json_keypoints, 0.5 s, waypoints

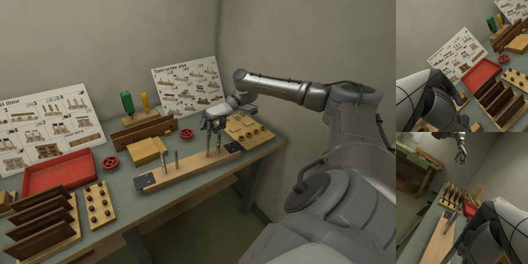R 533 -468 958, 4 35 -94, 35 87 34, 0, tips 22 47 87, 19 48 133, 6 47 80, -11 43 71. L 575 240 1117, 0 0 -100, -94 34 0, 8, tips 17 -33 123, 18 -68 123, 6 -47 80, -11 -43 71. Base. Head -41 40. Camera 118 -55 1474, 58 -50 -65, -65 -76 0
{"right": {"points": [528.7, -509.5, 1070.6, 529.4, -476.7, 954.8, 536.5, -459.2, 961.5], "thumb": [22.4, 46.9, 86.9], "index": [19.3, 47.6, 133.0], "middle": [6.4, 47.2, 80.3], "ring": [-10.5, 43.4, 71.4]}, "left": {"points": [574.9, 239.8, 1236.7, 561.4, 244.6, 1116.8, 587.8, 234.9, 1116.7], "thumb": [16.8, -33.1, 122.7], "index": [18.1, -68.5, 123.5], "middle": [6.4, -46.6, 79.8], "ring": [-10.7, -43.4, 71.3]}, "base": [0.0, 0.0, 0.000], "head": [-0.711, 0.701]}

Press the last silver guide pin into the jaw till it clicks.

{"right": {"points": [527.6, -508.4, 1100.3, 527.7, -476.4, 984.3, 534.8, -458.9, 990.8], "thumb": [22.7, 48.0, 87.1], "index": [19.2, 49.4, 133.7], "middle": [6.4, 47.2, 80.2], "ring": [-10.5, 43.4, 71.3]}, "left": {"points": [574.7, 238.8, 1237.5, 561.1, 243.6, 1117.5, 587.8, 233.8, 1117.5], "thumb": [16.6, -33.1, 122.7], "index": [17.8, -68.1, 123.3], "middle": [6.2, -46.7, 80.1], "ring": [-10.7, -43.4, 71.4]}, "base": [0.1, -0.1, 0.000], "head": [-0.708, 0.701]}
